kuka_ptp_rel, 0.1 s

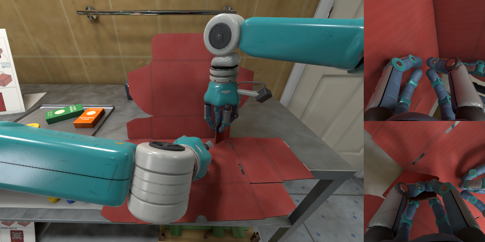R joints 62 21 -59 73 62 -97 -37, 484 -103 817, -6 -8 -100, -9 99 -8, 1, tips 0 -6 123, 6 0 122, 0 9 124, -8 0 122. L joints 50 16 -86 99 -6 -73 -47, 429 -38 781, 75 -28 -59, 64 53 56, 13, tips 0 13 123, 13 0 123, 0 -13 123, -13 0 123. Torso joints 445. Base. Head 0 34. Camera 162 0 1057, 83 0 -56, 0 -100 0

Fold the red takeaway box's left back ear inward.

R: GRIP(0.0)
L: GRIP(36.7)
